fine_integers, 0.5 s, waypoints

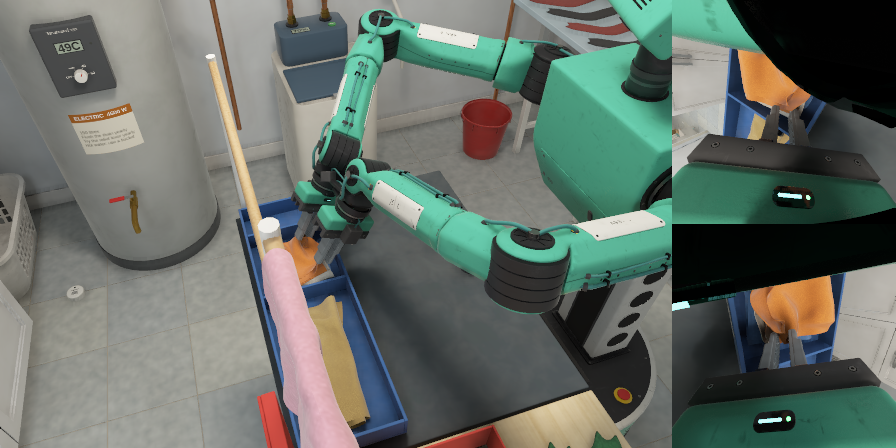R 698 -138 63, 48 13 -87, 85 16 49, 14. L 677 -48 75, 49 4 -87, -86 -15 -49, 15. Base. Camera 828 675 923, -17 -68 -71, -96 29 -5
69791,-13807,6256,17601,21508,5974,1442,67709,-4810,7469,-20855,17711,-5133,1464,0,0,0

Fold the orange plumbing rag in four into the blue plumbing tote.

67966,-13953,6288,19097,22451,3905,1133,66256,-4920,7471,-22026,19243,-3444,1164,-1,-9,1
